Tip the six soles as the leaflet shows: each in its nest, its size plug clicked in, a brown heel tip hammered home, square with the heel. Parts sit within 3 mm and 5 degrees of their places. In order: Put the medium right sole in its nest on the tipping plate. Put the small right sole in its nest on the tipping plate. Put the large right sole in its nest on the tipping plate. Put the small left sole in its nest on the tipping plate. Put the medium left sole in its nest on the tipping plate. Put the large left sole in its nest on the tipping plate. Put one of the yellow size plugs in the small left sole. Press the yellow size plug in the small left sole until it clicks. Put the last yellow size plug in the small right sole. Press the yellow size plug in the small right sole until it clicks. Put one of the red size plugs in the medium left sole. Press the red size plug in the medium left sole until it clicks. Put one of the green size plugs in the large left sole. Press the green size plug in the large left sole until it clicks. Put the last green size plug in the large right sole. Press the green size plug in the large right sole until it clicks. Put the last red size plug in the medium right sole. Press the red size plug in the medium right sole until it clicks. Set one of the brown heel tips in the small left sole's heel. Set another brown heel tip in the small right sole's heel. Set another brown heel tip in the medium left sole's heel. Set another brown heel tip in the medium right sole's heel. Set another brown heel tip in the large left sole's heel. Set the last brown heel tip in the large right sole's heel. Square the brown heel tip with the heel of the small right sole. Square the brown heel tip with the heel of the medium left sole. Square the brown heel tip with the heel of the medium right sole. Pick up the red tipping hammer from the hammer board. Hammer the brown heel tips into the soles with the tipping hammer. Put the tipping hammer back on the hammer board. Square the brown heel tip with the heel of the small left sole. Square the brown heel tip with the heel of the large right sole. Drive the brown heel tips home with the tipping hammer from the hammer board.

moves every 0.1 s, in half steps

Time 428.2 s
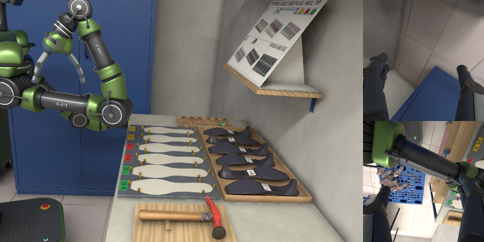C519 R406553512500600500592500539126t500425646i512574647m488574647e452577515 L465709690544588518419548466126t500575645i512426647m488426647e376638652

R498498500 L498498500
R498496500 L498496500
R498490500e500494504 L498490500e502488502
R496480500e500484504 L498480500e502478502
R496468500e500472504 L498468500e504464502
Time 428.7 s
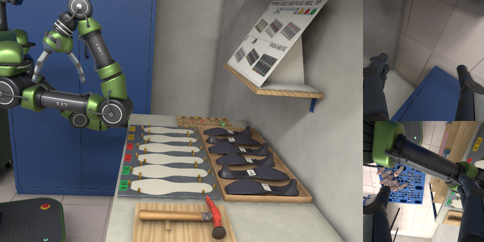C519 R406552512499600500592501539126t500425646i512574647m488574647e452576515 L465708690544588518419548466126t500575645i512426647m488426647e376637652

R496456502e500460504 L498456500e504452502
R498446502e500450504 L498444500e502446502
R498434502e502440504 L498434500e502444500
R498434500e502438504 L498434500e502444500
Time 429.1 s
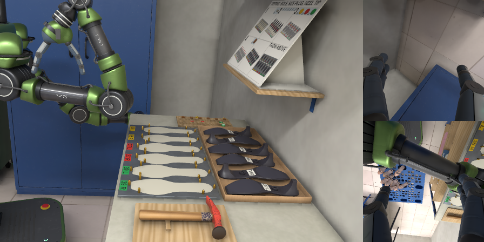C519 R406544512499600500592500539126t500425646i512574647m488574647e452568515 L465700690544588518419548466126t500575645i512426647m488426647e376630652

R498434500e500438504 L498434500e502444500
R496440500e500444504 L498438500e502442500
R498442500e500446504 L498440500e504440502
R496442500e500446504 L498442500e504440502
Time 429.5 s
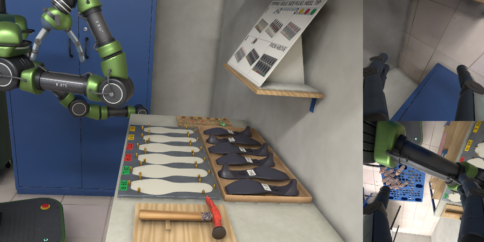C519 R406534512499600500592500539126t500425646i512574647m488574647e452558515 L465690690544588518419548466126t500575645i512426647m488426647e376621652

R498444500e500448504 L500444500e504440502
R496446500e500450504 L500446500e504442502
R498448500e500452504 L498446500e504442502
R498444502e500450504 L498444500e502442502
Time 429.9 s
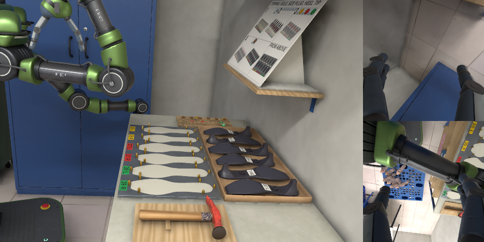C519 R406525512499600500592501539126t500425646i512574647m488574647e452549515 L466681690544588518419548466126t500575645i512426647m488426647e376612652

R498444502e500450504 L498444500e502442502
R496446502e500450504 L498444500e504442502
R496444500e500448504 L498444500e502442502
R496446500e500450504 L498444500e504442502
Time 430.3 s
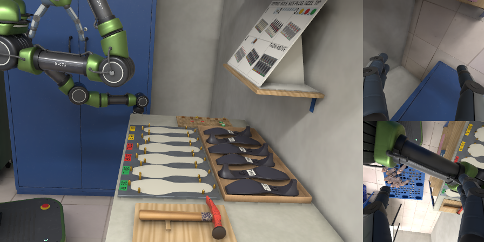C519 R406517512499600500592500539126t500425646i512574647m488574647e452541515 L465672690544588518419548466126t500575645i512426647m488426647e376603652

R498446500e500450504 L498446500e504442502
R498446500e500450504 L498446500e504442502
R498444500e500448504 L498444500e504442502
R496444500e500448504 L498442500e504442502
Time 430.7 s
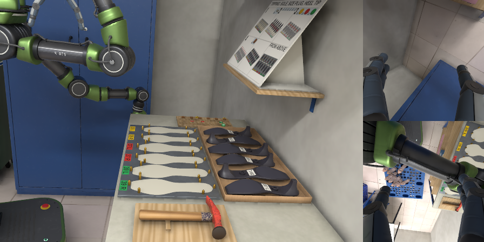C519 R406508512499600500592501539126t500425646i512574647m488574647e452532515 L466664690544588518419548466126t500575645i512426647m488426647e376595652

R496446500e500450504 L498444500e504442502
R496446502e500450504 L498444500e504442502
R496446502e500450506 L498446500e504442502
R498444502e500450506 L498444500e504442502
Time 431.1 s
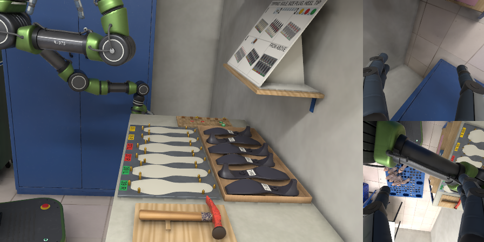C519 R406499512499600500592500539126t500425646i512574647m488574647e452523515 L466655690544588518419548466126t500575645i512426647m488426647e376586652

R498446500e500450504 L498446500e504442502
R498448500e500452504 L498448500e504442502
R496454500e500458504 L498452500e504442502
R496462500e500466504 L498462500e506444502
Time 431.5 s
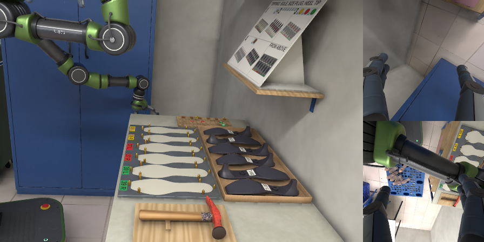C519 R406491512499600500592500539126t500425646i512574647m488574647e452515515 L466647690544588518419548466126t500575645i512426647m488426647e376577652

R496474500 L498472500e504458502
hold
hold
hold
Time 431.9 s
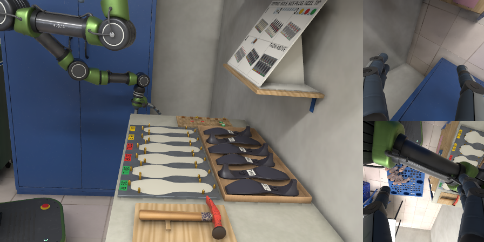C519 R406488512499600500592500539126t500425646i512574647m488574647e452512515 L466644689544588518419548466126t500575645i512426647m488426647e376573652

hold
E503504
E515524
E533553
E550581
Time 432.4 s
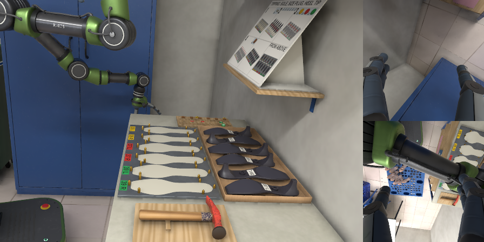C519 R406488512499600500592500539126t500425646i512574647m488574647e452512515 L466644689544588518419548466126t500575645i512426647m488426647e376573652

E557591
E549578
E531549
L498498501
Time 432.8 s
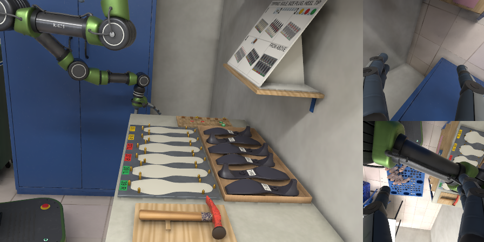C519 R406488512499600500592501539126t500425646i512574647m488574647e452512515 L466644690544588518419548466126t500575645i512426647m488426647e376573652

hold
R497498501
hold
hold
hold
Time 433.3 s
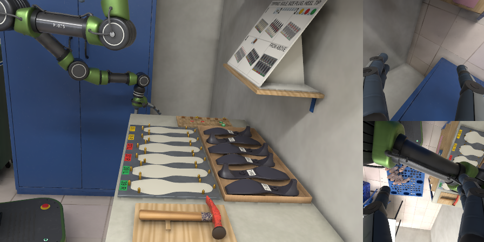C519 R406488512499600500592500539126t500425646i512574647m488574647e452512515 L466644690544588518419548466126t500575645i512426647m488426647e376573653

R478488484494504519500t500506500i500494500m500494500 L501494496503504499500t500494500i500506500m500506500
R460478470487508540500t500512500i500488500m500488500 L504490493505506497500t500488500i500512500m500512500
R443460451478510560500t500511500i500489500m500489500 L510486489508510496500t500488500i500512500m500512500
R436446440473512575500t500511499i500490499m500490499 L513480485508514494500t500489500i500511500m500511500
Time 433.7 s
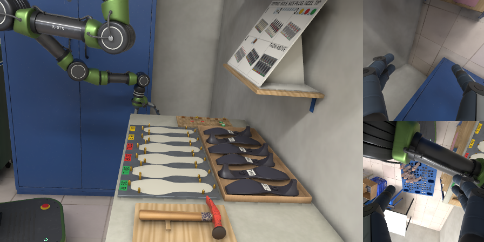C519 R399484507478597493591523535108t500437646i512562647m488562647e451515514 L467643689546587519418550471107t500563646i512438647m488438647e376573652

R440428433468512582500t500511499i500489499m500489499 L518474483510518495500t500489500i500511500m500511500
R447414432465510585500t500511500i500489500m500489500 L520470479513520494500t500489500i500511500m500511500
R465400433464506587500t500512500i500488500m500488500 L523466476513522494500t500489500i500511500m500511500
R482390433464502589500t500513500i500487500m500487500 L522464474515522494500t500489500i500511500m500511500
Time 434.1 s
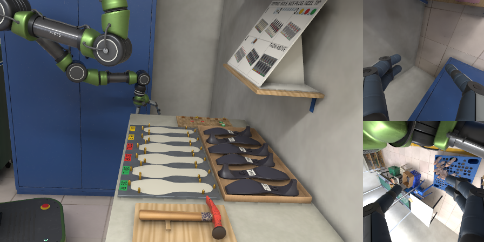C519 R391470496437574479571567522080t500451646i512548647m488548647e449524509 L471638685551584519417554483081t500550646i512451647m488451647e375575649

R503382435464498589500t500512500i500488500m500488500 L522462474515522494500t500489500i500511500m500511500
R522380436464494589500t500503500i500498500m500498500 L520460471515524494500t500489500i500510500m500510500
R545378435464490589500t500512498i500491499m500491499 L520458471515524494500t500493499i500505499m500505499
R564380435464488589500t500502500i500498500m500498500 L519456468516524495500t500498500i500502500m500502500
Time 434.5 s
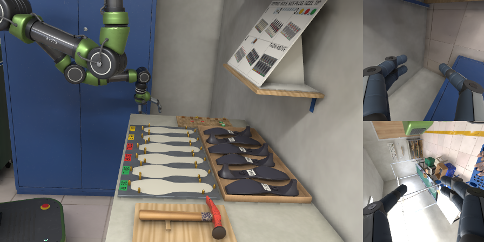C519 R394450485411531466531595507059t500463645i512538646m488538646e446534506 L474632681556581519418557498059t500538645i512462646m488462646e375576646

R589386437466484590500t500513498i500490499m500490499 L517454468516524495500t500493499i500506500m500506500
R609396440468480588500t500499501i500499501m500499501 L515454469516524495500t500485497i500512498m500512498
R632410441470476589500 L515454467516524495500t500497500i500503500m500503500
R648424442473472588500 L513456467516524497500t500505501i500497500m500497500
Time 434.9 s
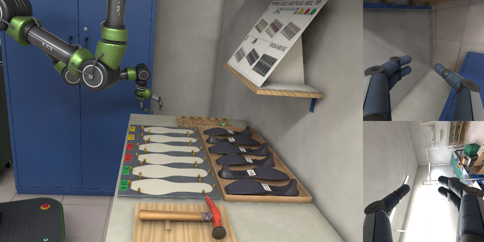C519 R412432475412480456483598490055t500464645i512536647m488536647e441543502 L477625675560578519420558515045t500530645i512468646m488468646e374577642

R662442445475470587500i500501500m500501500 L511456466516524497500i500494501m500494501
R672460448478468585500 L510456465516524497500
R677482452480466584500 L510456465516522497500t500502500
R680502455483464581500 L508458463518522498500
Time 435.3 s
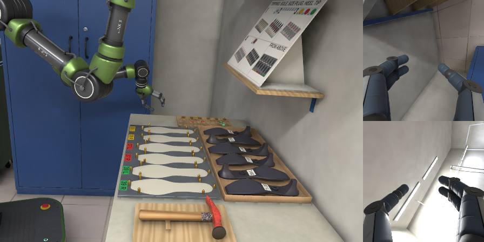C519 R440425466440439448445579472056t500463646i512536647m488536647e436552500 L479618670564575517424557530056t500537646i512464647m488464647e373578639

R680524459486464578500 L506460462517522499500
R680542466489464576500 L505462461517524499500
R675560470492464573500 L502462463517524499500
R669576475495464572500 L500464462519522500500
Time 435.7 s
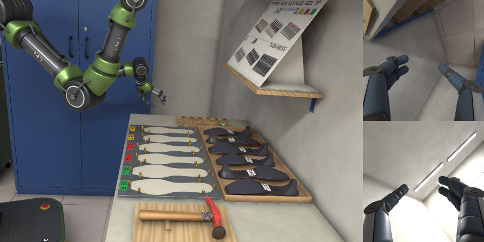C519 R471432460480420444425549456057t500463646i512536647m488536647e430560498 L481612663566574516429554545056t500537646i512464647m488464647e373579636

R661592478497462571500 L499466460519522500500
R651606483498462569500 L496468461518522502500
R643622489500462568500 L494470460518522502500
R633632494503462566500 L493472459518522502500
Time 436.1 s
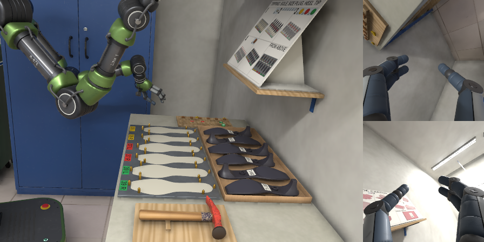C519 R497449457523420445423520440057t500463646i512536647m488536647e424566497 L480607657567573516435548559057t500537646i512464647m488464647e371581632

R622642501505462565500 L489474458518520502500
R611652503506462563500 L486476459520520503500
R596660509506464563500 L484476459520520503500
R582666515509464562500 L482478458521520505500
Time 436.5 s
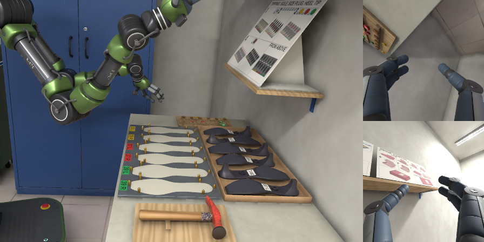C519 R516474458559436451434496425057t500463646i512536647m488536647e419571497 L479603650568572516442539571057t500537646i512464647m488464647e369582628

R569672521509464562500 L479478457521520505500
R557676525511462561500 L476478458521518505500
R543680529511462561500 L472480459520518504500
R529682533512462559500 L471480461520516504500
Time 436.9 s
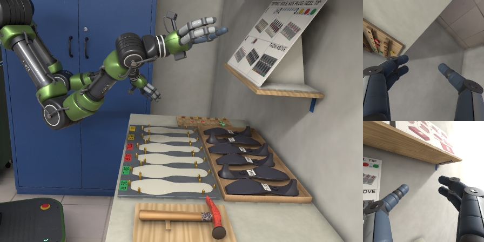C519 R526503462585463463454482413057t500463646i512536647m488536647e413576497 L475600643567572517449529581057t500537646i512464647m488464647e366584625

R513684536512464559500 L468482462519516506500
R501684542514464559500 L466482463519514506500
R485682545514462559500 L461484466519514506500
R473678550514462558500 L461482466519512506500
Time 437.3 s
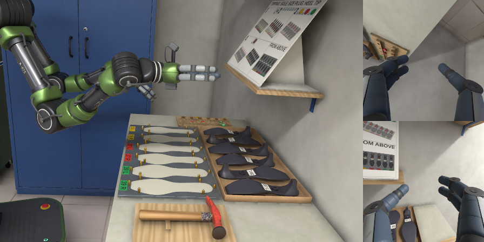C519 R527534469598495481480478405057t500463646i512536647m488536647e407581498 L470597637566572519455518587057t500537646i512464647m488464647e362586622

R457676551514462558500 L458482469518510508500
R445670555515462556500 L458482469516510508500
R430668557517460556500 L456482473516508508500
R419660559517460556500 L458484475515508507500
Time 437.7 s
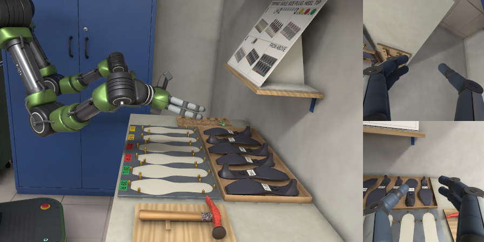C519 R520559477598522499503483402057t500463646i512536647m488536647e401584500 L464595633564573522458509590057t500537646i512464647m488464647e358588619

R406650559515460556500 L461486478513506506500
R398640559516460554500 L466488482509504505500
R401622551513464549500 L472490489507502504500
R409600543512468540500 L478492490505502504500
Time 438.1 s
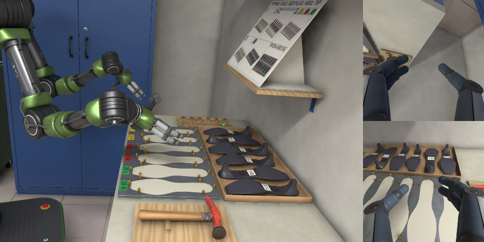C519 R503586488583551524530497405057t500463646i512536647m488536647e395588501 L458593629563574525461502592057t500537646i512464647m488464647e355590618

R437564530508478528500 L485494495
L491496497
hold
R495500503
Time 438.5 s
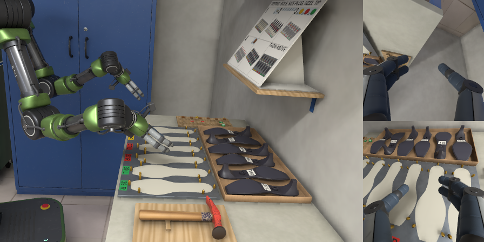C519 R497592491576557532537503407057t500463646i512536647m488536647e393589502 L457592629562574526461500592057t500537646i512464647m488464647e355590618

hold
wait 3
R495496503 L495498503
hold
hold
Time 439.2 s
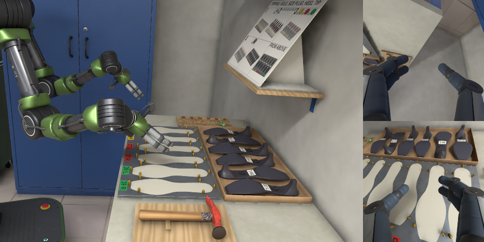C519 R496592491576557532537503407057t500463646i512536647m488536647e393589502 L457592629562574526461500592057t500537646i512464647m488464647e354590618

R497496501
L497498501
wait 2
B498498495
B493491481
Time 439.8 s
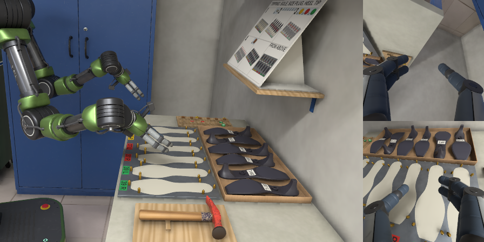C519 R495592489576558531536502407057t500463646i512536647m488536647e393589502 L457592627562574525462501593057t500537646i512464647m488464647e354590617

B486483463
B481478451
B480478450
B485482460
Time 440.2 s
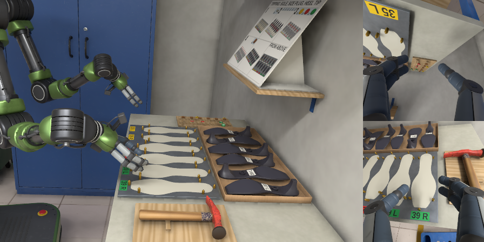C519 R479592453579557520523503403057t500463646i512536647m488536647e380589483 L459592595565574517475500597057t500537646i512464647m488464647e357590602

B492490477
B501497492
B512499497
B523496495
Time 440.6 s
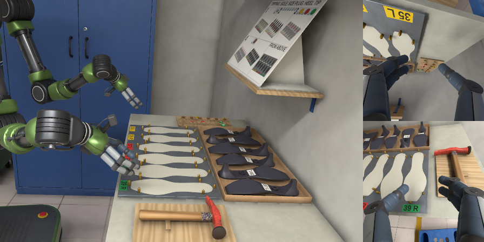C519 R476591449580557518520502402057t500463646i512536647m488536647e377589477 L461592592566574515478501597057t500537646i512464647m488464647e359590598

B533492491
B542489488
B549488486
B554487484
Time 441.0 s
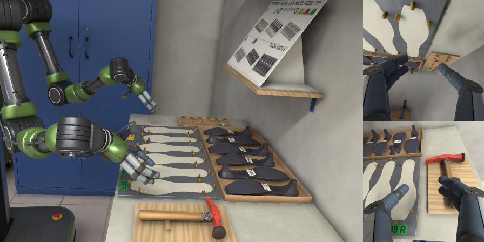C519 R493592441581557515516503401057t500463646i512536647m488536647e392589475 L483592584566574512482500598057t500537646i512464647m488464647e378590596

B557486483
L498498504500500500500 B558486483
B557486484
B554487484
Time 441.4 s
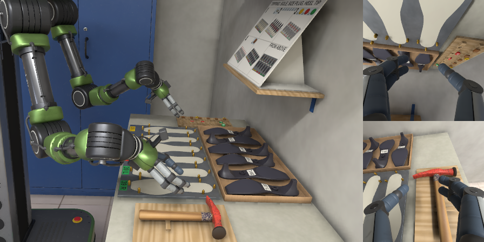C519 R513592432581557511511503401057t500463646i512536647m488536647e413589470 L510592576566574509486500599057t500537646i512464647m488464647e405590592

B550488486
B543490488
B534492490
B524494492
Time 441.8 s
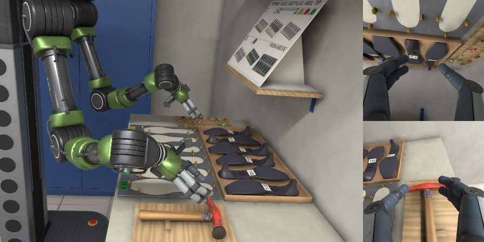C519 R526592425581558508508503400057t500463646i512536647m488536647e429589467 L528592569566574507490500599057t500537646i512464647m488464647e425590588

B514496496
hold
hold
hold
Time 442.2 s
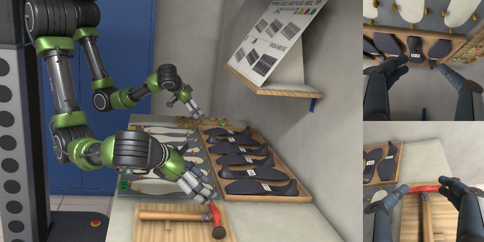C519 R527592424582557508508503400057t500463646i512536647m488536647e432589466 L530592568567574506490500600057t500537646i512464647m488464647e429590587

hold
hold
hold
hold
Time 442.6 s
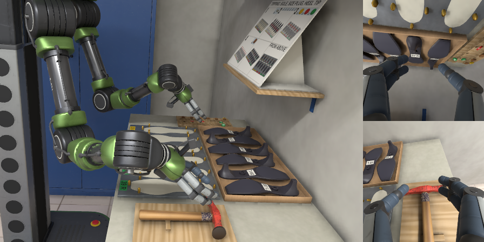C519 R527592424581557508508503400057t500463646i512536647m488536647e432589466 L530592568567574506490500600057t500537646i512464647m488464647e429590587

hold
hold
hold
hold
L512506494500500508500t500505500i500495500m500495500
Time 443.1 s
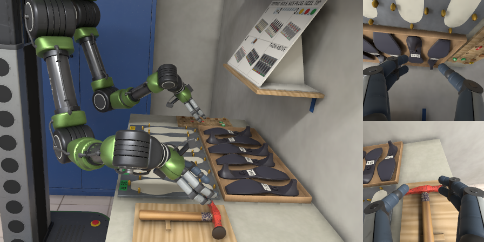C519 R527592424582557508508503400057t500463646i512536647m488536647e432589466 L530592568567574506490500600057t500537646i512464647m488464647e429590587

L528516485498500516500
L553528475497500526500
L573538472495500532500
L587540474495500534500
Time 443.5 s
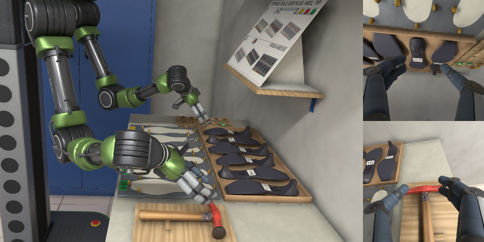C519 R527592424582557508508503400057t500463646i512536647m488536647e432589466 L537596564558581506490500600066t500542646i512459647m488459647e438585583

L594540482495502530500
L596536494497502522500
L594534502498502516500
L590534508498500514500
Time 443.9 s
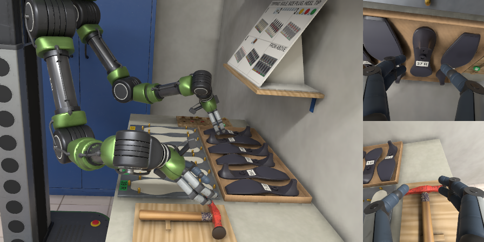C519 R527592424582557508508503400057t500463646i512536647m488536647e432589466 L552603562545589504491500600066t500542646i512459647m488459647e453573579

L582534508498500512500
L566536508498500514500
L548534507498500512500
L528522507498500510500
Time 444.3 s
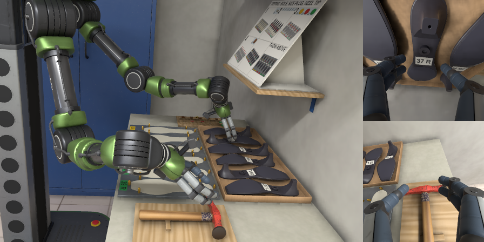C519 R527592424582557508508503400057t500463646i512536647m488536647e432589466 L564609563538593504490500600066t500542646i512459647m488459647e465560578

hold
L502502502
hold
hold
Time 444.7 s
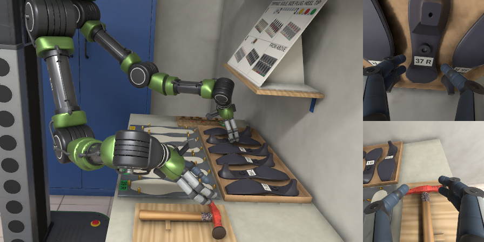C519 R527592424582557508508503400057t500463646i512536647m488536647e432589466 L566611563535593503490500600066t500542646i512459647m488459647e468556578

hold
L504504498500502506500
L510508498498502512500
L514514498498502512500
L512520500
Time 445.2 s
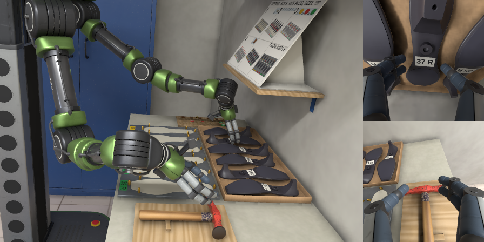C519 R527592424582557508508503400057t500463646i512536647m488536647e432589466 L567612563531595502491500600066t500542646i512459647m488459647e472550577

hold
L500508502500500502500
hold
L496500504
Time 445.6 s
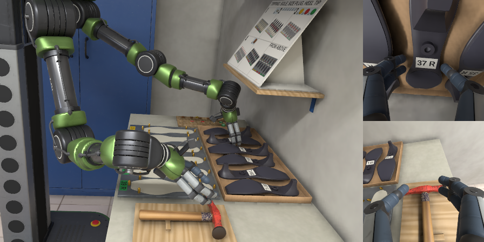C519 R527592424582557508508503400057t500463646i512536647m488536647e432589466 L569614562529596502491501600066t500542646i512459646m488459647e475543576

Li500499500
hold
Lt500495500i500505500m500505500
hold
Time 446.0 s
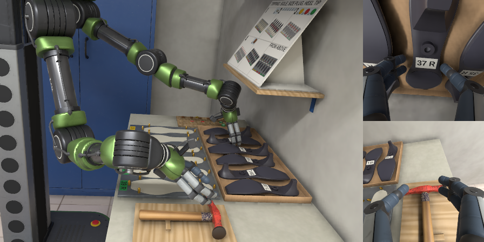C519 R527592424582557508508503400057t500463646i512536647m488536647e432589466 L569614562529596502491501600063t500540646i512459646m488461647e475543576

Lt500495500m500505500
Lt500499500i500505500m500505500
Lm500501500
Li500505500m500499500
Lm500499500
Li500505501
hold
Lt500497500i500502500m500502500
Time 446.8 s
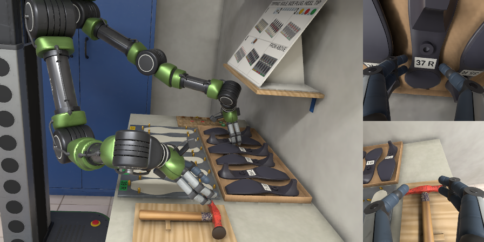C519 R527592424582557508508503400057t500463646i512536647m488536647e432589466 L569614562529596502491501600060t500539646i512462647m488462647e475542576

Lt500490498i500507499m500507499
Lt500485497i500511498m500512498
L496492504500500494500t500485497i500512498m500513498
L494474504500500486500t500486497i500512498m500516497
